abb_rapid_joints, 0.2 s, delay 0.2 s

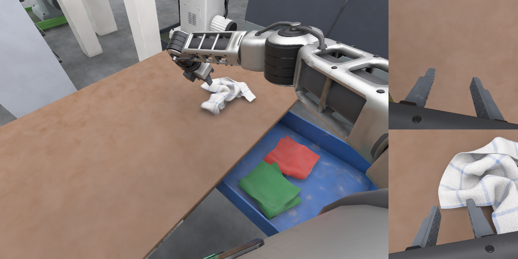R joints 79 15 -98 48 -125 79 -79, 637 -245 907, 28 -48 -83, -86 -50 0, 41. L joints 121 72 -120 124 -83 85 -41, 351 296 1033, 0 0 -100, 100 0 0, 55. Torso joints 464. Base. Head -19 52. Camera 111 -24 1330, 58 -20 -79, -32 -95 0
T_ROB_R: MoveAbsJ [78.8,15.1,-98.5,47.7,-125.0,78.9,-78.6], vmax, fine, tool0;
T_ROB_R: g_MoveTo 40.6;
T_ROB_L: MoveAbsJ [120.7,71.9,-119.7,124.0,-82.7,84.8,-40.7], vmax, fine, tool0;
T_ROB_L: g_MoveTo 55.1;
Set_torso [464.4];
Set_base [0.0,0.0,0.0];
Set_head [-18.9,52.1];

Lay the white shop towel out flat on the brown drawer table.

T_ROB_R: MoveAbsJ [77.3,13.8,-98.6,43.0,-125.1,76.0,-80.5], vmax, fine, tool0;
Set_head [-18.8,52.0];
